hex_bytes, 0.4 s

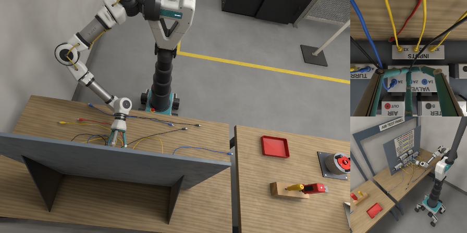R -186 1046 254, -9 24 -97, 85 -48 -20, 4, tips 0 -6 199, 8 5 198, -8 5 197. Base. Camera 1964, 12 89 44, 99 -13 0

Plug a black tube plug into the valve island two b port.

7D5823800800800800F8B8008008008008008007F07FB808800800800
